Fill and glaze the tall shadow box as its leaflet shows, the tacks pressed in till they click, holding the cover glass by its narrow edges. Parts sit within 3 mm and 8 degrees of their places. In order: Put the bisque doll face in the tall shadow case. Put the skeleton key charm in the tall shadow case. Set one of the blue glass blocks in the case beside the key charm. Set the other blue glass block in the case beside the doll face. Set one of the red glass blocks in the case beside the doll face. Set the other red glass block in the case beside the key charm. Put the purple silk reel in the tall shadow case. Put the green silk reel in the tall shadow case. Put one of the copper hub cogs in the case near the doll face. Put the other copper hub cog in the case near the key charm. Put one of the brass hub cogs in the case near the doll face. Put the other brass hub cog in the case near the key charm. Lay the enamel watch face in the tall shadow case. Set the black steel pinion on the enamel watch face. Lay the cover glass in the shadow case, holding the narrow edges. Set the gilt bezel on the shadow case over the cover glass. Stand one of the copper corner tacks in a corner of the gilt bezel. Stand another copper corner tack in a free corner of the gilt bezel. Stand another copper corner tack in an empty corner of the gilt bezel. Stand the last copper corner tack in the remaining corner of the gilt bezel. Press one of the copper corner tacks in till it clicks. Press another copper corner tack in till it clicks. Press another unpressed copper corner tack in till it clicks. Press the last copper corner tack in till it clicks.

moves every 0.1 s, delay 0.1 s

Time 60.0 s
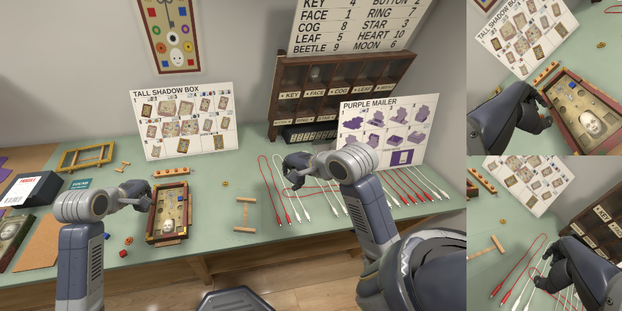C547 R545620333500600501469500595024t515519624i515574625m507543574r490540566l479539559e590623267 L425636318501600500495500400011t515471624i515435626m506456574r491460566l479461560e428634232

L455500473500512501500
L455500473500512501500
L456500473500512501500
L464505477499510500500
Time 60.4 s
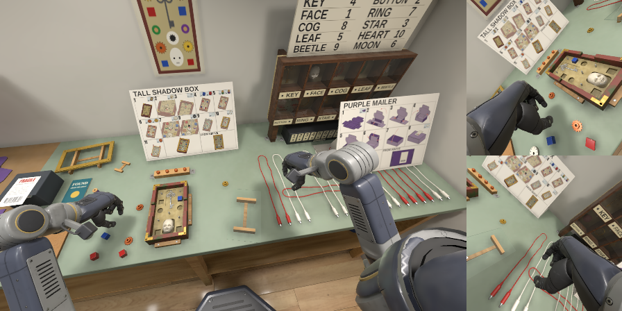C547 R545620333500600500469500595024t515519624i515574625m507543574r490540566l479539559e590623267 L403636304500600501474501403011t515471624i515435626m506456574r491460566l479461560e424632229

L479514486499506500500
L492518494
L499513498
L500507500
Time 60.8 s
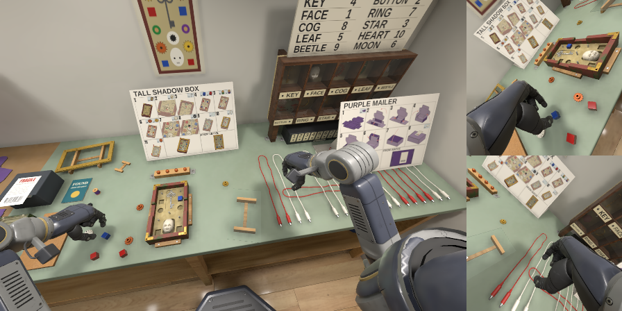C547 R545619333500600501469500595024t515519624i515574625m507543574r490540566l479539559e590623267 L397642301501600500469500405011t515471624i515435626m506456574r491460566l479461560e425633227

L500503500
L500501499
hold
hold
